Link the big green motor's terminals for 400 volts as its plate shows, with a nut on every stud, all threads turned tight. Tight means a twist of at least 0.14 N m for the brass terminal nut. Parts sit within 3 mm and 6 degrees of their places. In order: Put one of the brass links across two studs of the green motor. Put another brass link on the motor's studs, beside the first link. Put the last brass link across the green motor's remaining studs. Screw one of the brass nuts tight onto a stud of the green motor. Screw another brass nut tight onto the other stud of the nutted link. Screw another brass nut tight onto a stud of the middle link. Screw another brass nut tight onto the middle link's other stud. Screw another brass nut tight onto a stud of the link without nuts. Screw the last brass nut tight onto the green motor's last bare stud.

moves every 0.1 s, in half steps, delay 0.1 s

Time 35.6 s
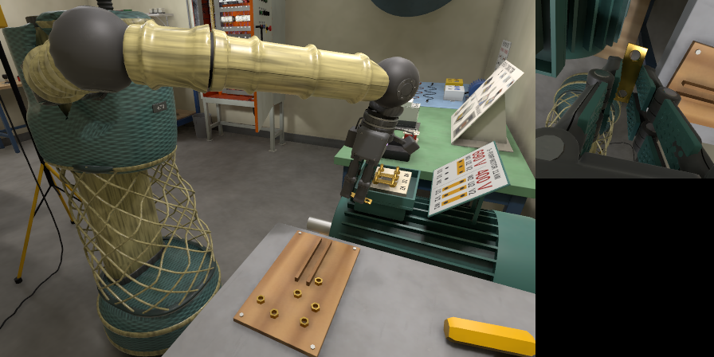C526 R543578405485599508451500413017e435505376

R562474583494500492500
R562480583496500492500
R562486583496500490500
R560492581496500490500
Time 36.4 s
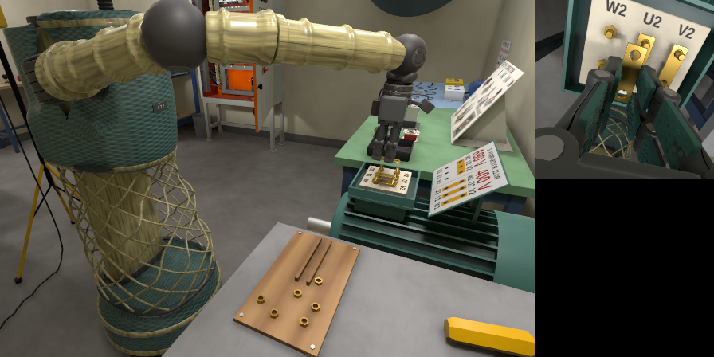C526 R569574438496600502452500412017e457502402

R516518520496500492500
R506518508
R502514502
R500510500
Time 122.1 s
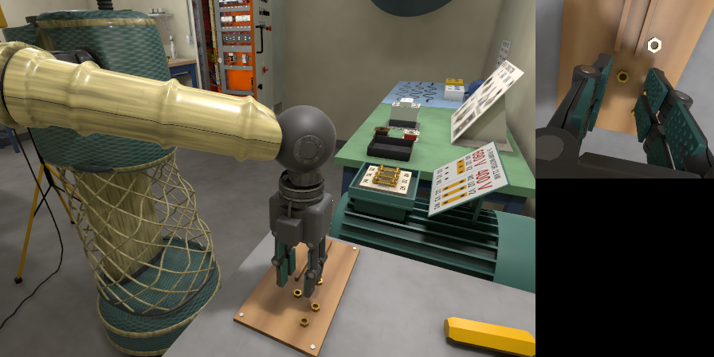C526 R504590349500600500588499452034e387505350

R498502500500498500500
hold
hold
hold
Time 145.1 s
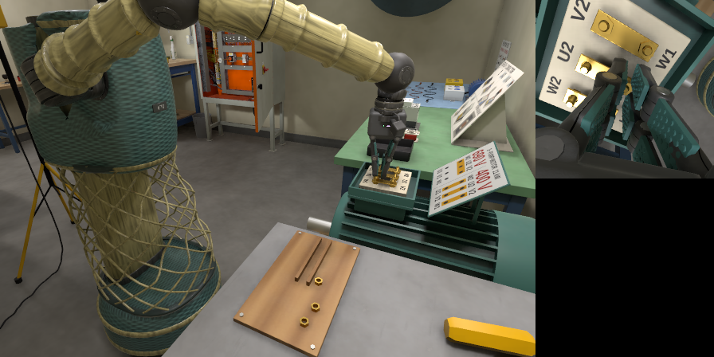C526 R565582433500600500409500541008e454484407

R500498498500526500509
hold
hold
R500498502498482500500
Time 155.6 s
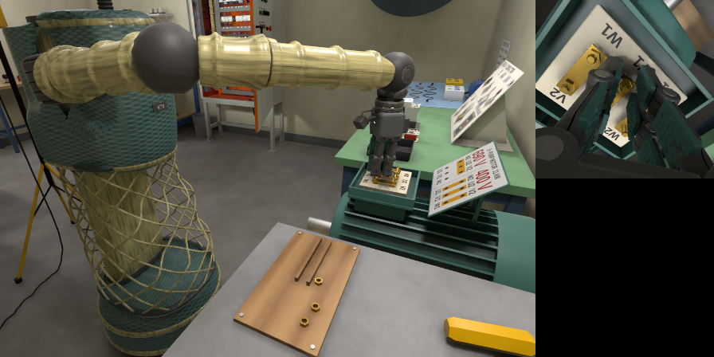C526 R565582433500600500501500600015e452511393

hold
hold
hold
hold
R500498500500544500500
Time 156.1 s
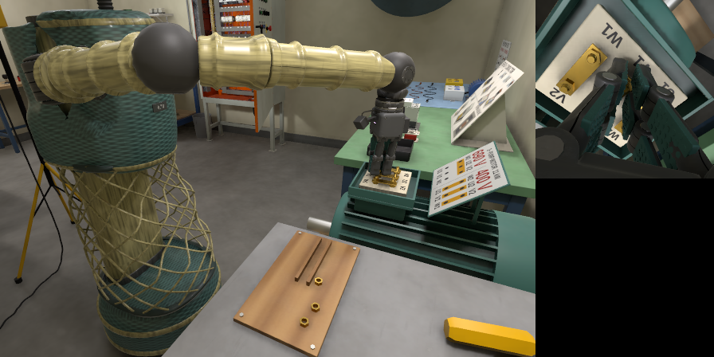C526 R565582433500600500501500600008e452511393

R500500500500586500500
R500500500498600498500
R500500500498602498500
R500498500500602500500
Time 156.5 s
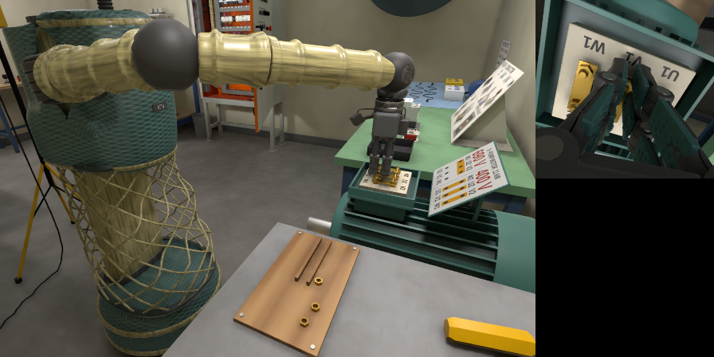C526 R565582433500600500558500581008e452508393

R500498500500602500500
R500498500500602500500
R500498500500602498500
R500498500500602498500
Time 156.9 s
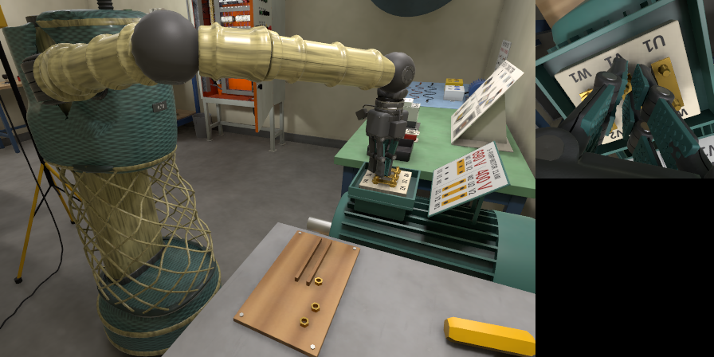C526 R565582433500600500599500517008e452505394

R500498500500602500500
R500498500500602500500
R500498500498600500500
R500498500498602500500
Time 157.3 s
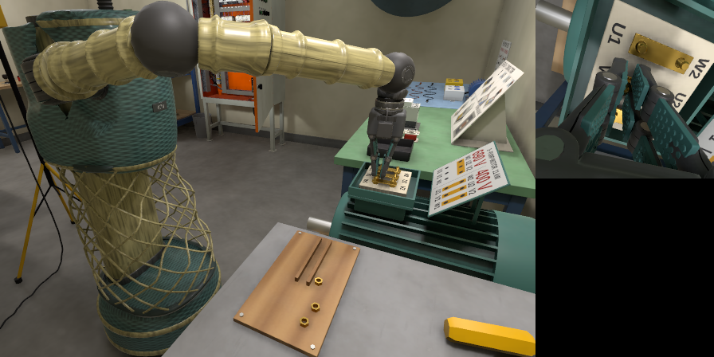C526 R565582433500600500582500443008e453502395

R500498500500602498500
R500498500500602498500
R500498498498602500500
R500498500498600500500
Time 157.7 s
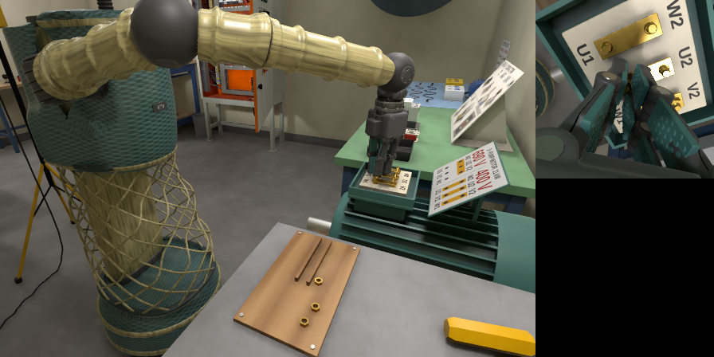C526 R565582433500600501518501402008e453498397

R500498500498600500500
R500498500500602498500
R500498500498600498500
R500498498498600500500
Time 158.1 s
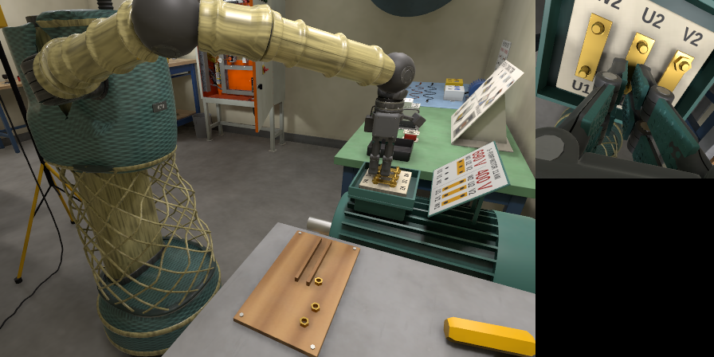C526 R565582433500600501444500417008e453494399

R500498498500600500500
R500498498500602498500
R500498500498606500500
R500498500498606500500
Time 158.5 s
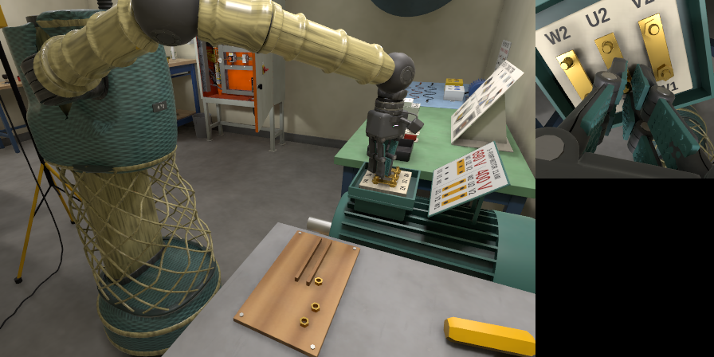C526 R565582433500600501405501469009e453490401

R500498500498588500500
R500498498500564500500
R500498498500536500500
hold
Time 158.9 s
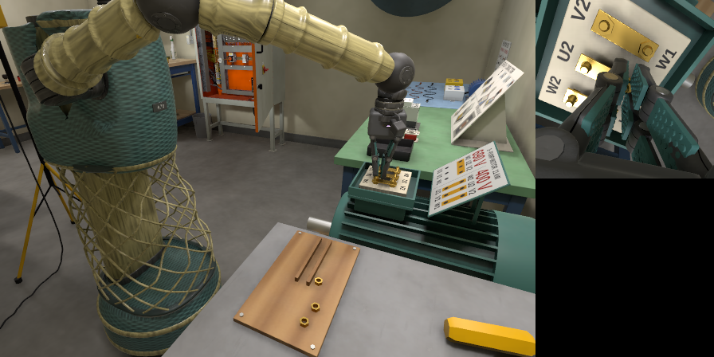C526 R565582433500600501407500536006e454486405

hold
R500498498498490500500
R500498498498480500512
R500498498500484500500
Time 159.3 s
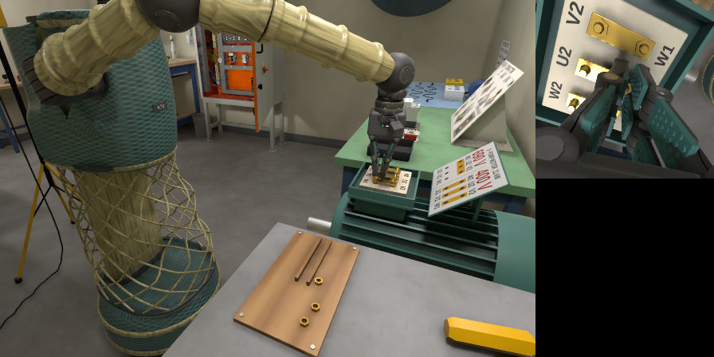C526 R565582433500600500406500535006e454486405

R500498498500492500500
hold
hold
hold
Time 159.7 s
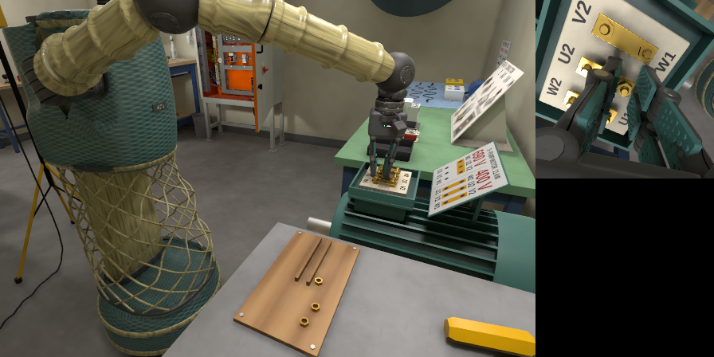C526 R565582433500600500404500528018e454486404

hold
hold
R496476496500494500500
R490456486500484500516
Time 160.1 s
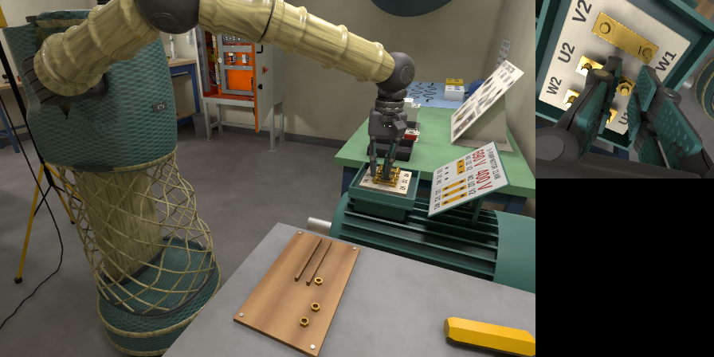C526 R564580433500600500404500526018e453485404

R473458455500466500500
R455478427500448500500
R448492411500436500500
R446498407500432502500
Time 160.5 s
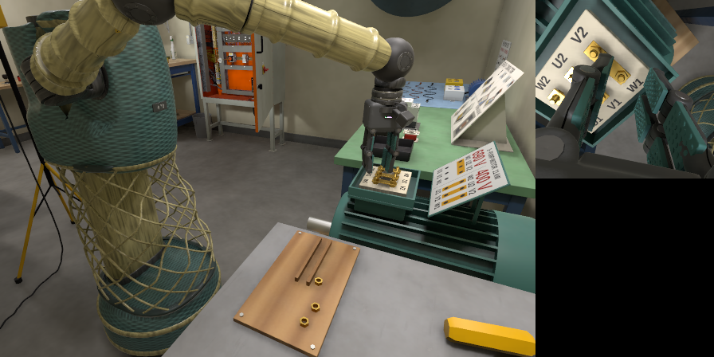C526 R556574418501600500401501490034e443483392

R446502411500428502500
R446508411500424502500
R446514409500422502500
R446516411500420502500
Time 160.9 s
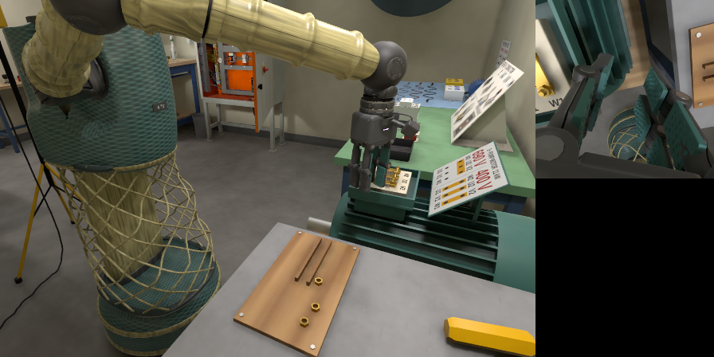C526 R544576398500600500422500438034e430487377

R446518411500418502500
R446518411500416502500
R448518411500416500500
R450518413500418500500
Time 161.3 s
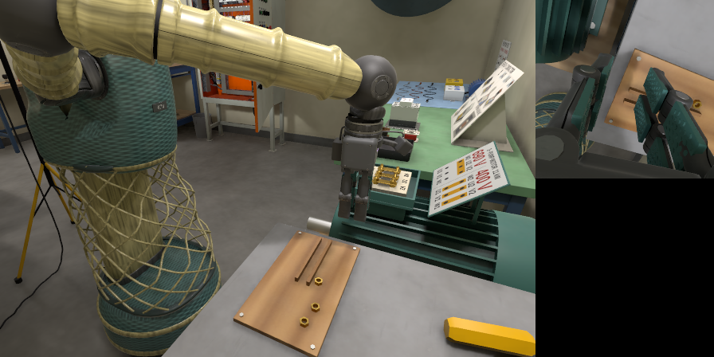C526 R532580378500600500474500403034e416493365

R448520413500418502500
R446520411500418502500
R448518411500422500500
R448518415500426500500
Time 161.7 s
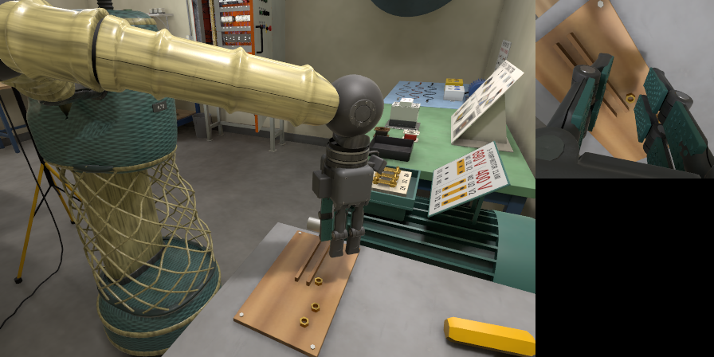C526 R520584358500600500535500406034e403499357

R453520423500428502500
R461520433500432502500
R473520455498436500500
R482522474498444500500
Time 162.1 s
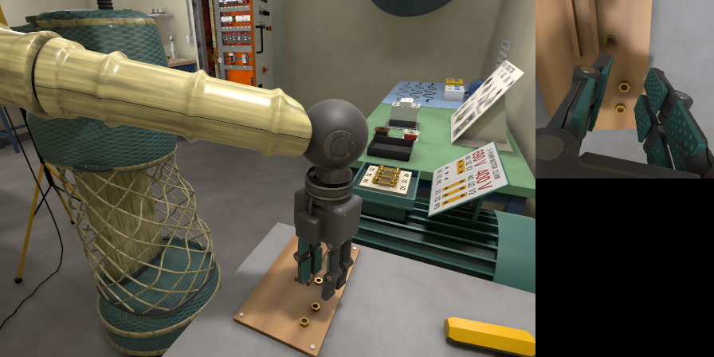C526 R512589344500600500577500437034e394504352

R492516488500468500500
R498508496500490500500
hold
hold
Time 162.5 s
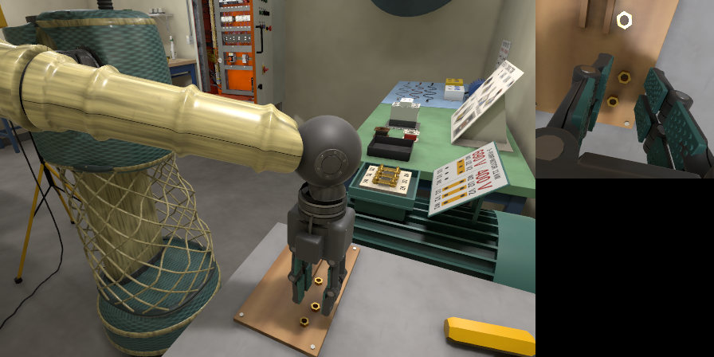C526 R511591342500600500586500449034e394506352

hold
R500498500
R500500500500500500484
R500508500500496500500
R500518502500492500500
R500524502
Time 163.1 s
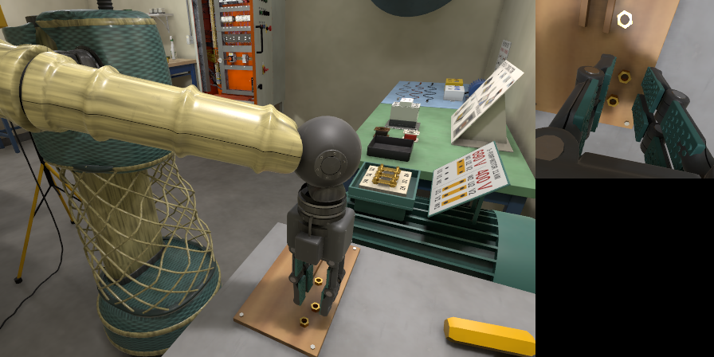C526 R510593342500600500587500450018e394507352

R498526502
R500516500
R500504500
hold
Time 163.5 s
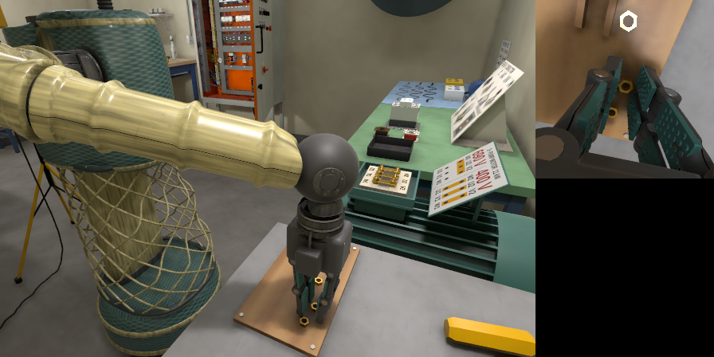C526 R510597342500600500587500451018e394508351

R500498502500500500482
hold
hold
hold
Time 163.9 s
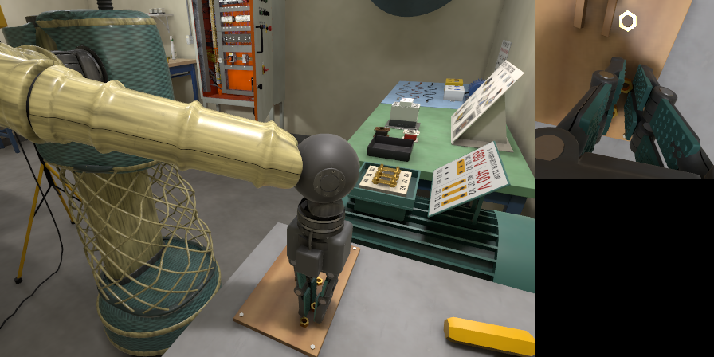C526 R510597342500600500587500451009e394508352

hold
hold
R504476506498494500500
R512452518498486500500e502490502
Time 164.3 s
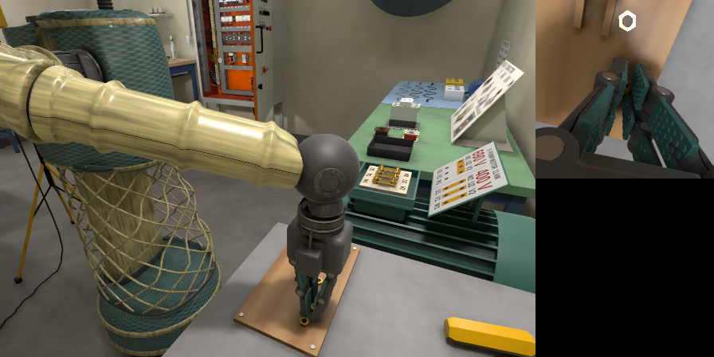C526 R510597342500600500588500452008e394508352

R531448547500474500500e522486510
R551462571500464502500
R562470585500456502500
R562474587500454500500
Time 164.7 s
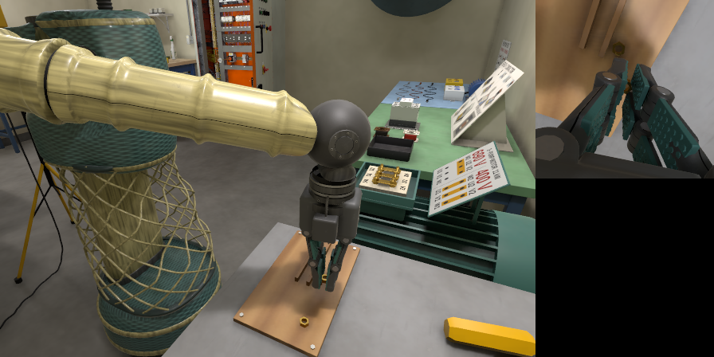C526 R519587353500600500596500473008e403504356

R562476587500452500500
R562478587500450500500
R564478589502448500500
R562476587500446500500
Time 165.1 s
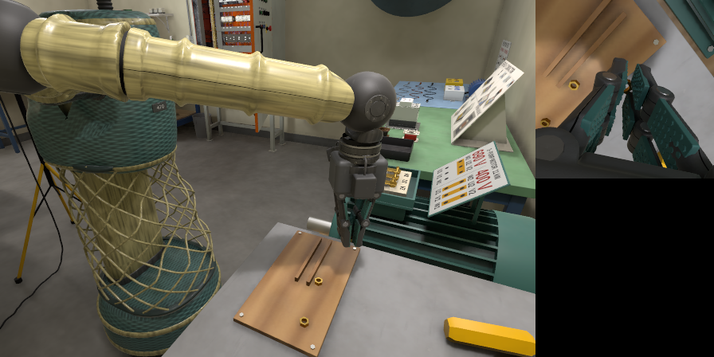C526 R533582372500600500599500511008e417502363

R562478587500444500500
R562478587500444498500
R562478587500446498500
R562478585500446500500
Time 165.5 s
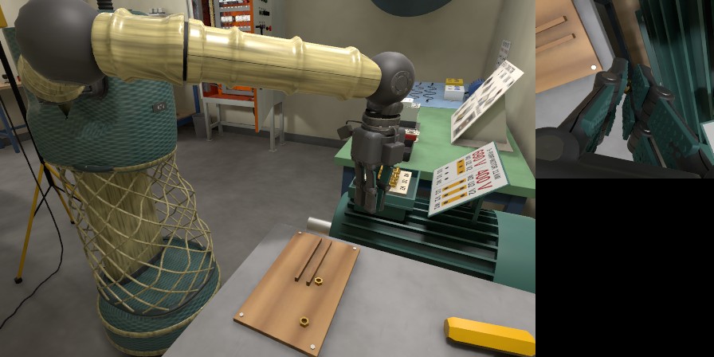C526 R547577392500600500586500551008e431502373

R562482587500446500500
R564486589500446500500
R562490587500448500500
R558494583500450498500
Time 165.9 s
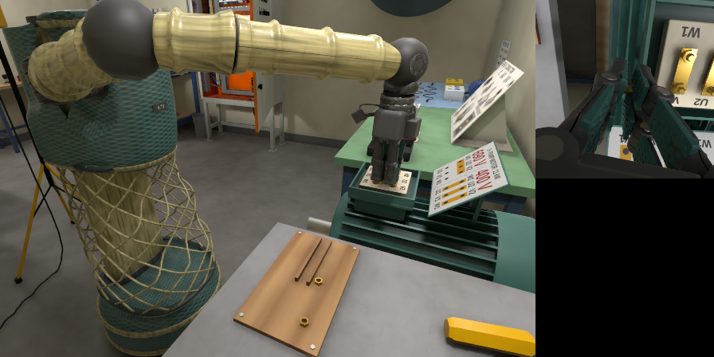C526 R561573411499600500558500582008e446503387

R553498575500452498500
R545502561500454500500
R531512541500458500500
R518518524500464498500
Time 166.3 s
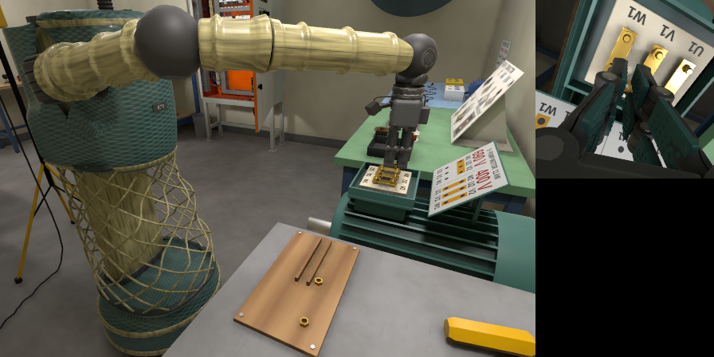C526 R572573426499600500525500597008e456506399

R506516510500480498500
R500512502
R500510500
R500508500500500500500
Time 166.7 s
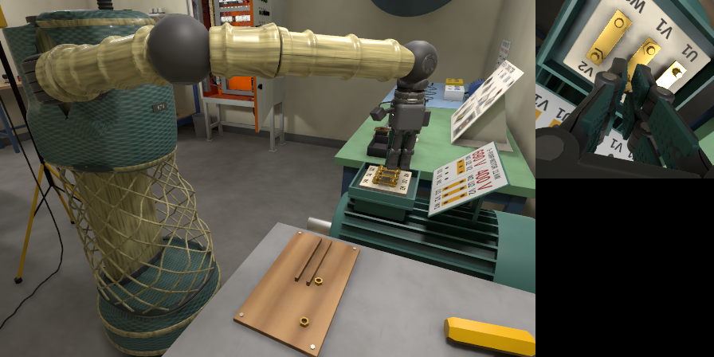C526 R573577428500600500512500599008e457508399

hold
hold
R500500502
hold
hold
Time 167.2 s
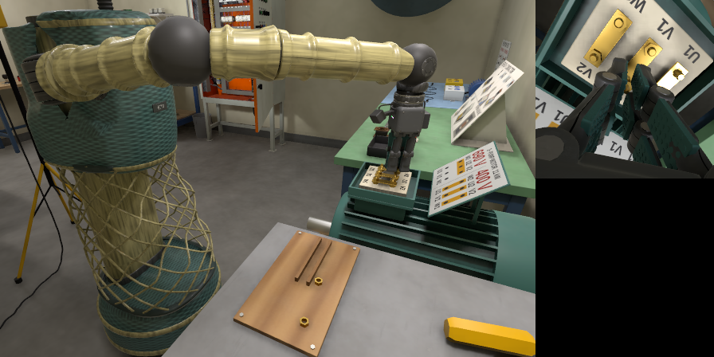C526 R573578428500600500512500599008e457508399

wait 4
R500502500
R500506500
R500508502
R500506502
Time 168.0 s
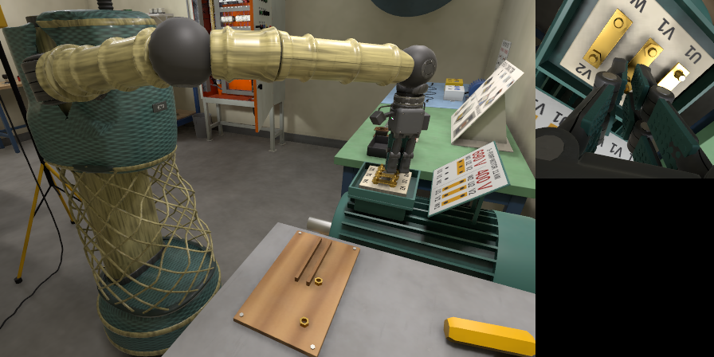C526 R573579428500600500512500599008e457509400

R500504500
R500506500
R500508500
R500508502
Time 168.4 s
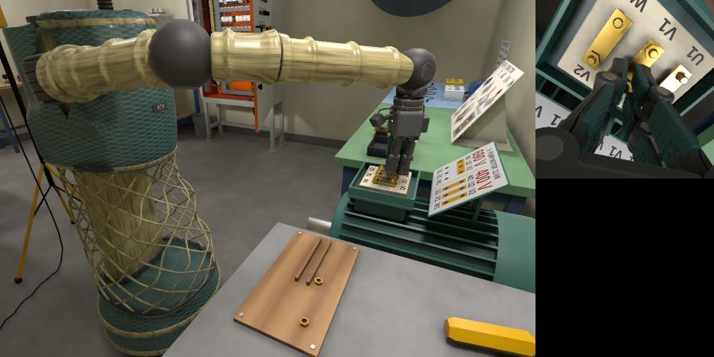C526 R573581428500600500512500599008e457510400

hold
hold
R500504500500542500500e502490504
R500504500500584500500
R500504500498598500500
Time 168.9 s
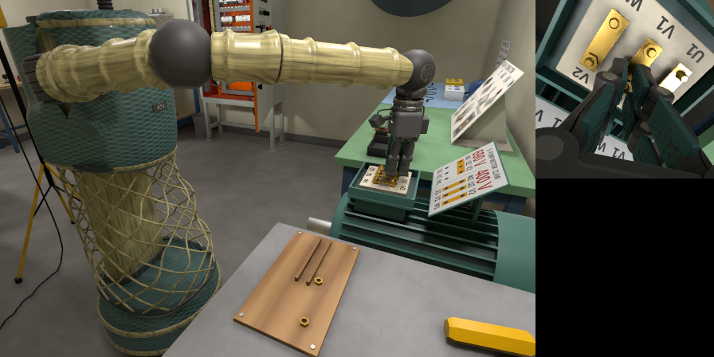C526 R573581428500600501524499597008e457509400

R500504500498598500500
R500504500500600500500
R500504500500600498500
R500504498500602498500
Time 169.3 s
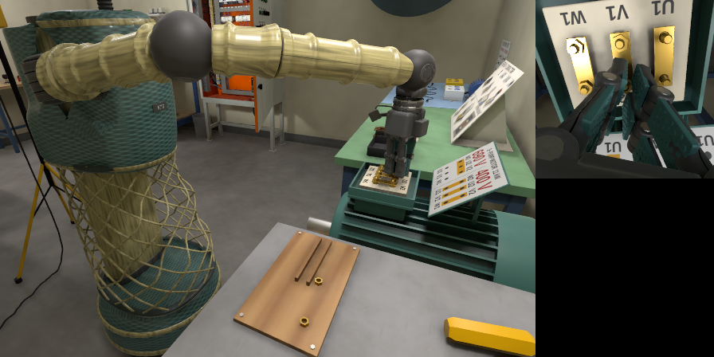C526 R573581428500600500589500546008e457506401

R500504498500602500500e502484508
R500504498500604500500
R500504500500604500500
R500504500500606500500
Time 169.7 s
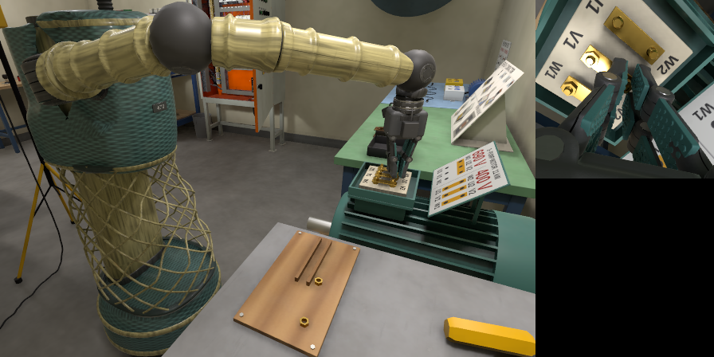C526 R573581428500600500595500470008e458502403

R500502500498604500500
R500502500498604500500
R500502498500606498500
R500502498500604498500e504476512
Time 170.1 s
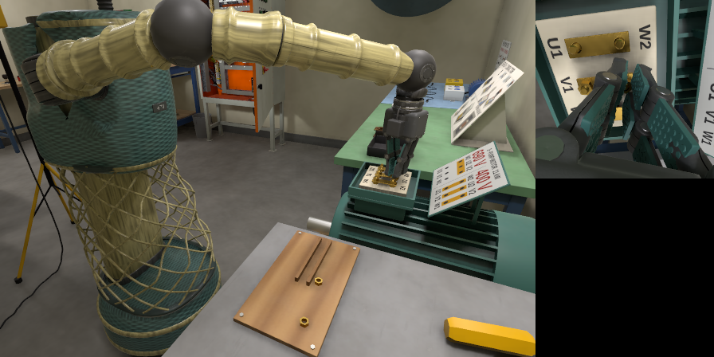C526 R573581429500600500544500410008e458499404

R500502498498602500500
R500502500498604500500
R500502500500604500500
R500502498500604498500
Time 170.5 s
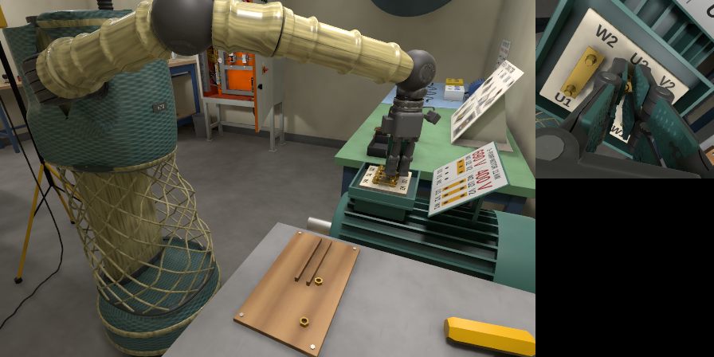C526 R573581429500600500467500406008e458494407

R500502498498604500500
R500502498498604500500
R500502500498604500500
R500502500500604500500
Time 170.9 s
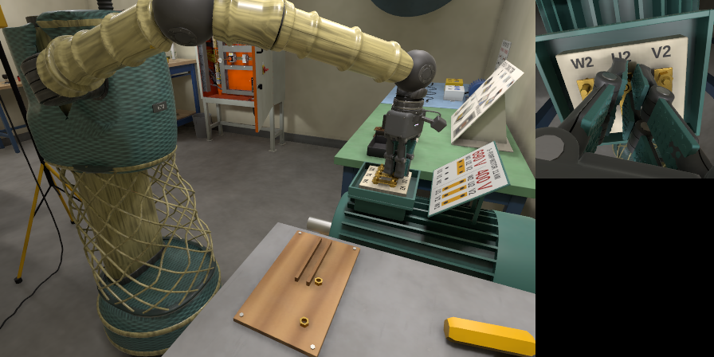C526 R573581429500600500410500457008e459490410

R500502498498604500500e502476522
R500502498498604500500
R500502498498594500500
R500502498498572500500
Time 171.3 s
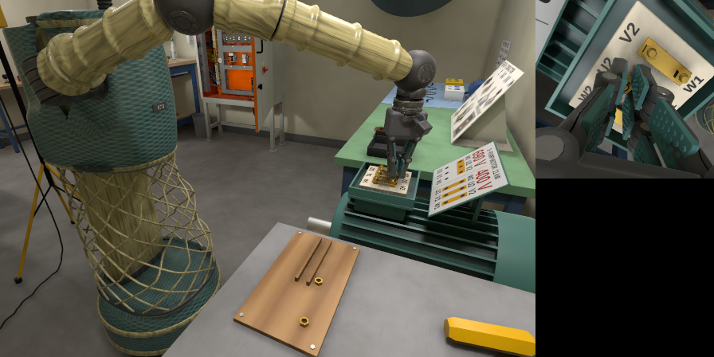C526 R573581429500600500406500534008e460486415

R500502498498546500510
R500502498498520500509
hold
R500498502500500500500
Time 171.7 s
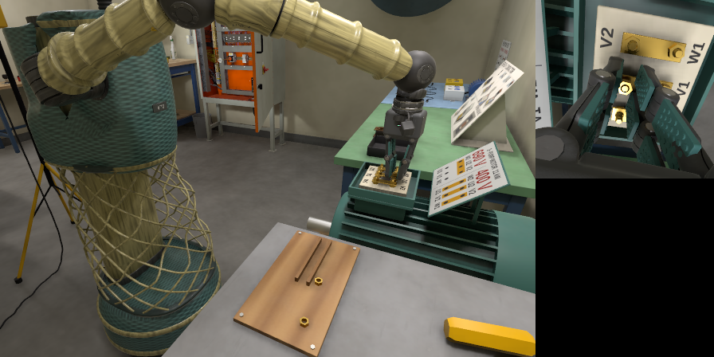C526 R573582428500600500420500560017e460485416

R500498502500476500500
R500500500500430500500
R500502500500402500500e496516482
R500500500500396500500
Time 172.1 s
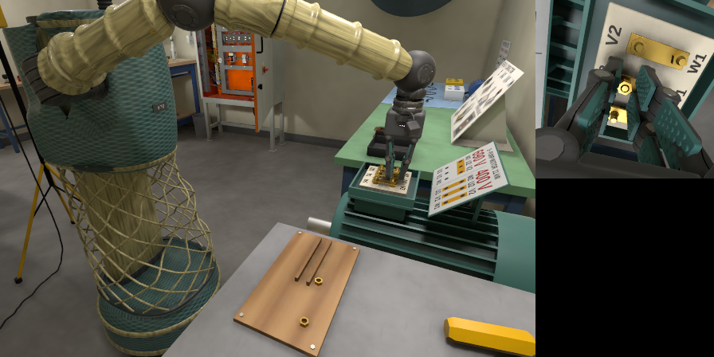C526 R573582428500600500404500529017e460487413

R500498502500396500500
R500500500500396502500
R500502500500396502500
R500500502500396500500
